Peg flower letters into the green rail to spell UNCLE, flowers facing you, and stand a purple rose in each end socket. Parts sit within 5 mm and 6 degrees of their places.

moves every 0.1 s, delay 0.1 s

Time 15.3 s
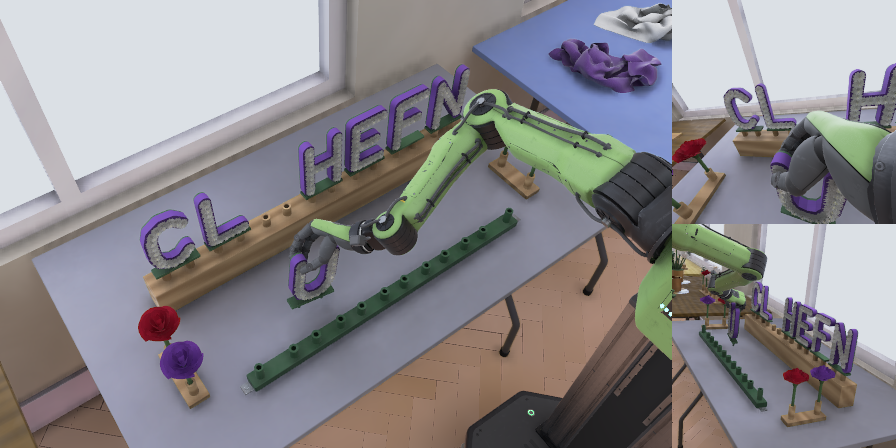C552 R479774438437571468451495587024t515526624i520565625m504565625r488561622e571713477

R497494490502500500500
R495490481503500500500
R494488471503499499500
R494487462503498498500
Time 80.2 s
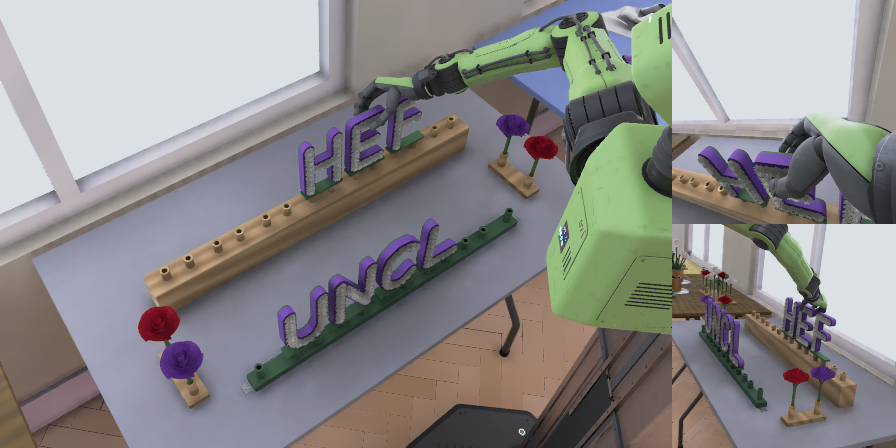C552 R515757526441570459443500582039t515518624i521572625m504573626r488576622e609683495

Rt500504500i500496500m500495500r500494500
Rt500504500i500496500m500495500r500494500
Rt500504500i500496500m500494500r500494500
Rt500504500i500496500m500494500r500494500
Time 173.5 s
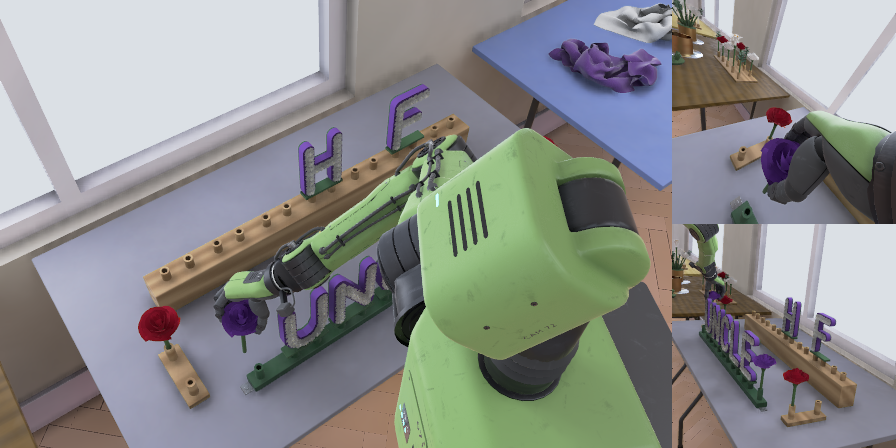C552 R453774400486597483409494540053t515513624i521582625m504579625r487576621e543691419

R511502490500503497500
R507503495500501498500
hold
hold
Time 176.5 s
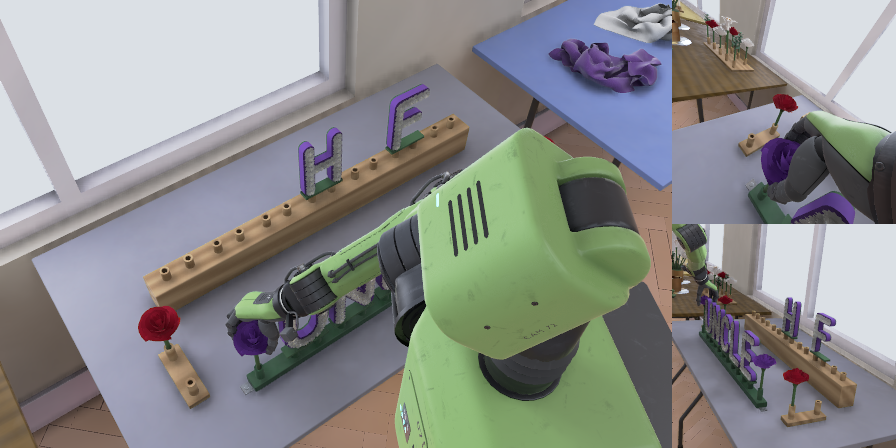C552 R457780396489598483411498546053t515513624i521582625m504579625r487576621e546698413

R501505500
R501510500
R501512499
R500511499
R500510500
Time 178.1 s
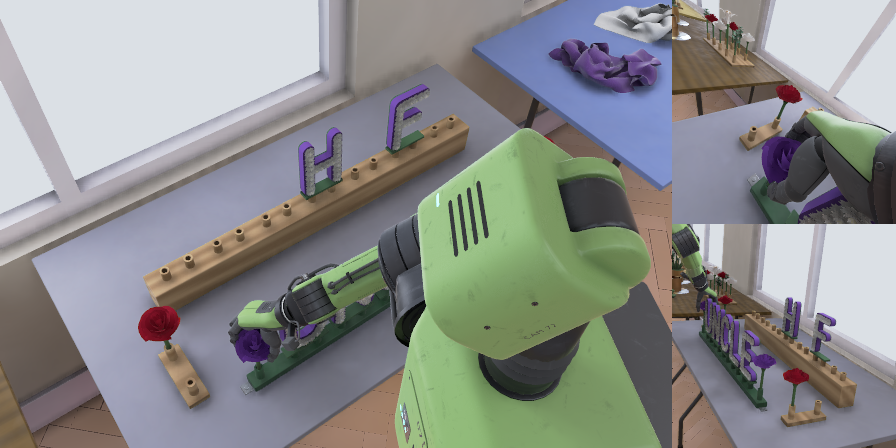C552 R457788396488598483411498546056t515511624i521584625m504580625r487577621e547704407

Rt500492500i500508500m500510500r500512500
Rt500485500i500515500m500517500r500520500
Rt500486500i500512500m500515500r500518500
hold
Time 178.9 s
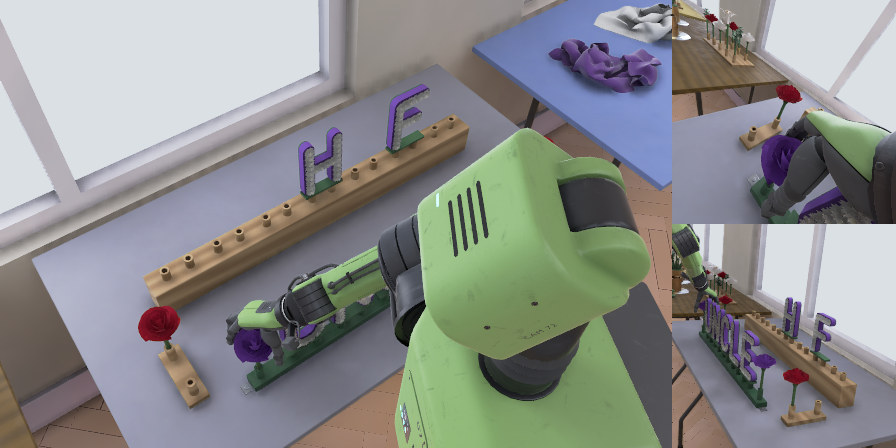C552 R457788396488598483411498546090t515494624i521599625m504599625r487599622e547704407

hold
hold
hold
R500499500
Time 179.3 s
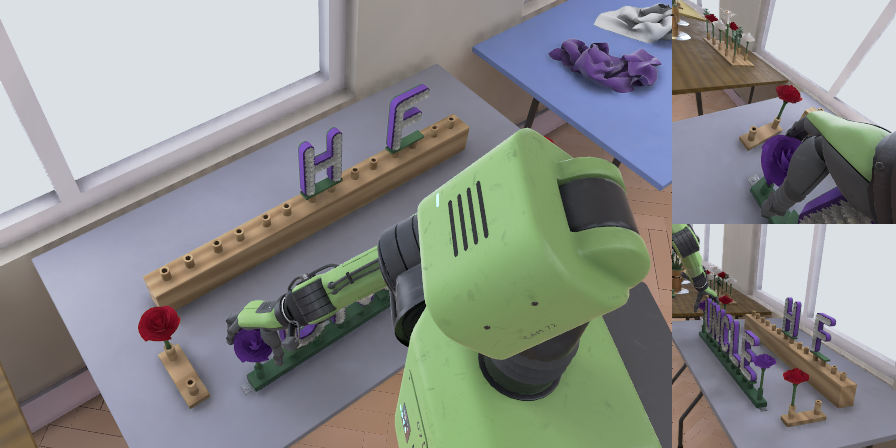C552 R457788396488598483411498546090t515494624i521599625m504599625r487599622e547704407

R500497500
R500495500
R500492500
R501486501
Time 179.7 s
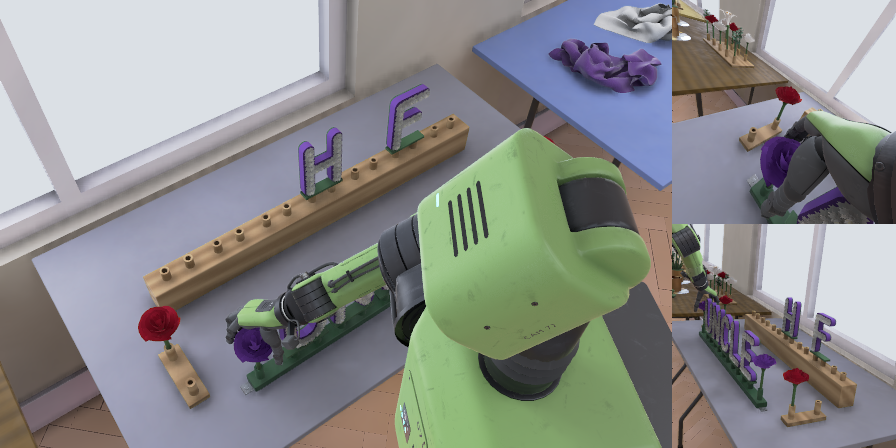C552 R457787396488598483411498546090t515494624i521599625m504599625r487599622e547703408

R501478501
R501468502500500499500
R502459503500500498500
R502456502500500497500
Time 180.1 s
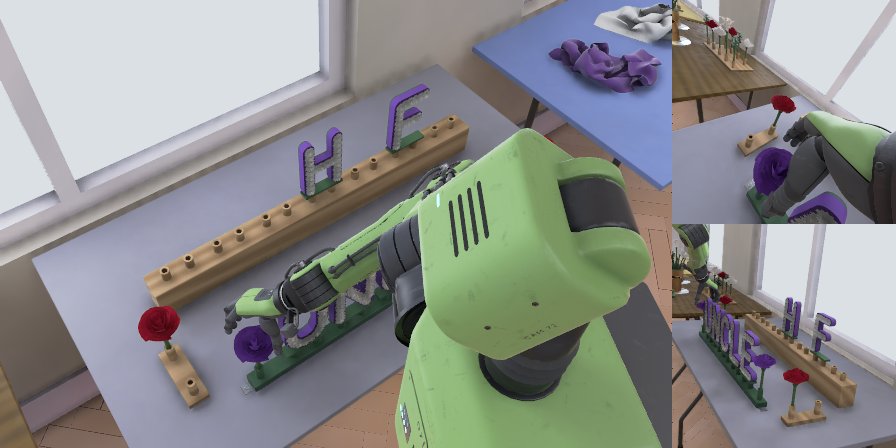C552 R457776397489598483411499546090t515494624i521599625m504599625r487599622e546696415

R502458501501501495500
R501467500502502495500
R501476500503502496500
R500486500
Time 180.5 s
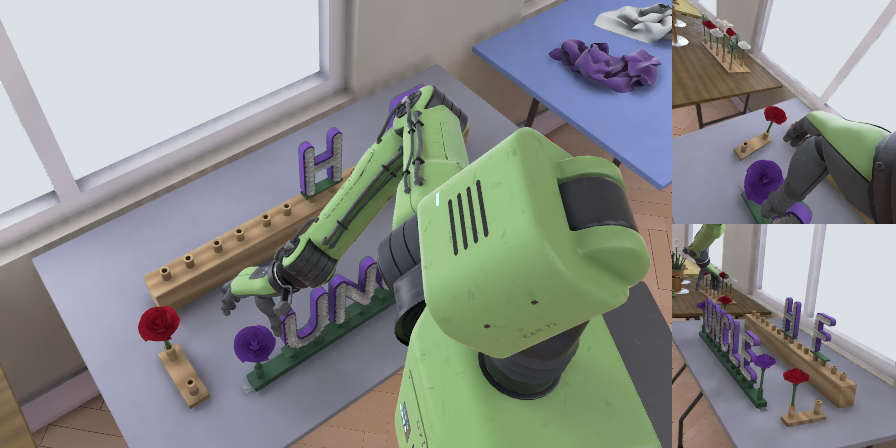C552 R458761398495599485412503548090t515494624i521599625m504599625r487599622e532672431

R501493500501501499500
hold
hold
R500500500
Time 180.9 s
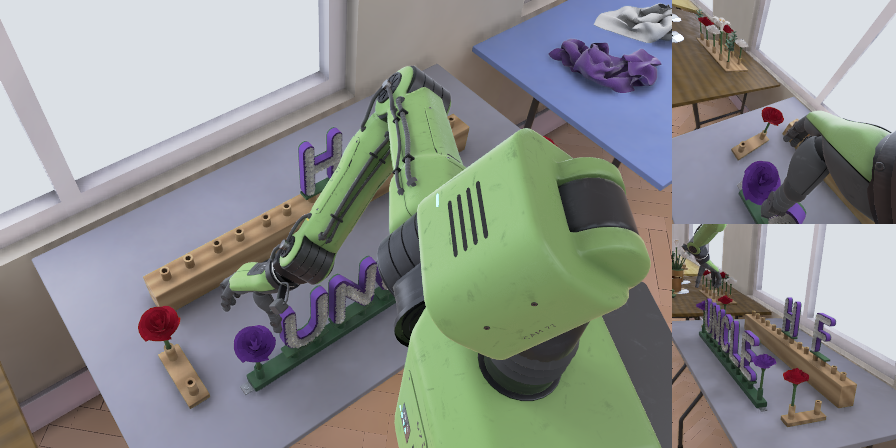C552 R458758398496599486413504549090t515494624i521599625m504599625r487599622e525665433

hold
hold
hold
hold
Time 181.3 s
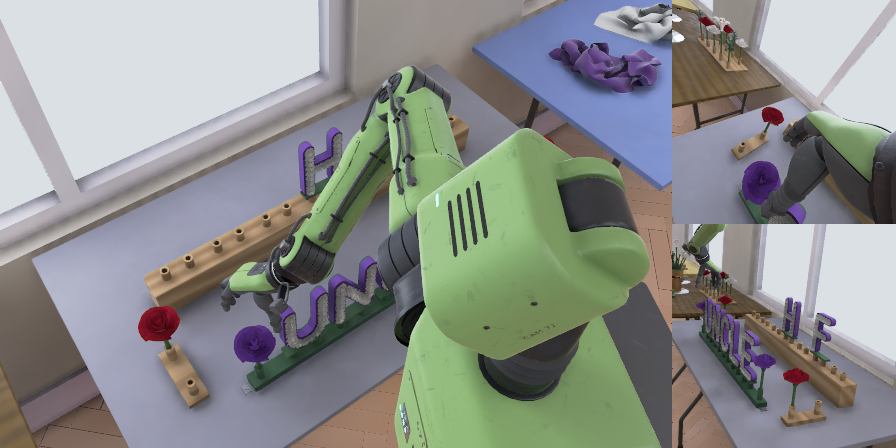C552 R458758398496599486413504549090t515494624i521599625m504599625r487599622e525665433

hold
hold
hold
hold
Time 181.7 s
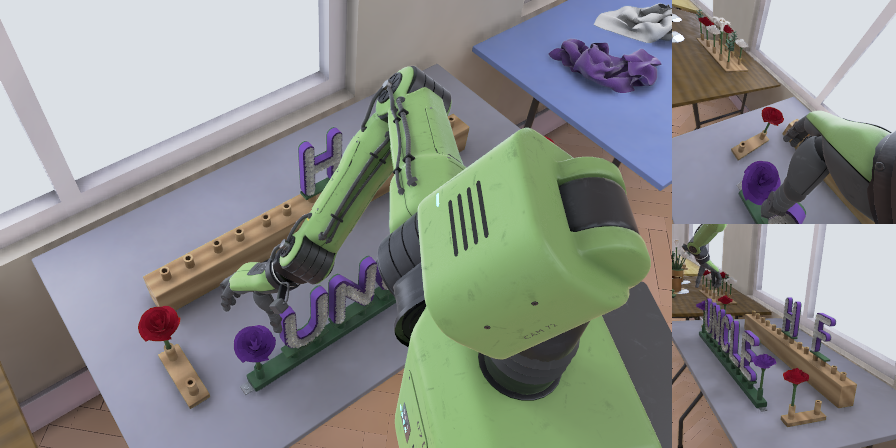C552 R458758398496599486413504549090t515494624i521599625m504599625r487599622e525665433

hold
hold
hold
hold
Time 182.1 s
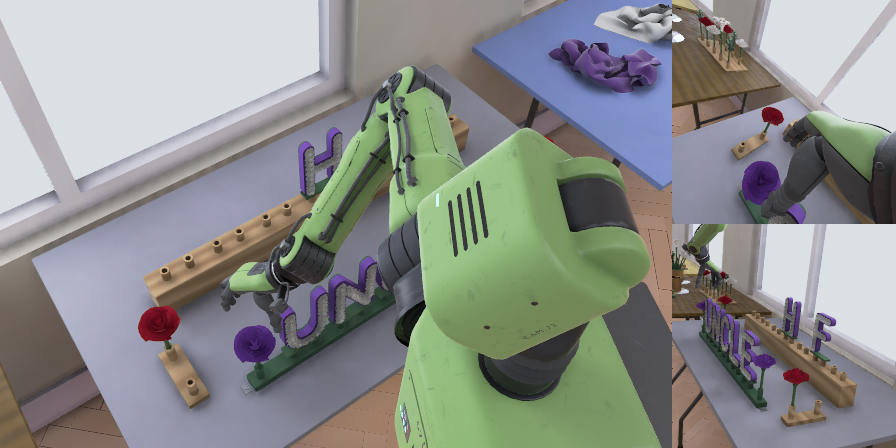C552 R458758398496599486413504549090t515494624i521599625m504599625r487599622e525665433

done
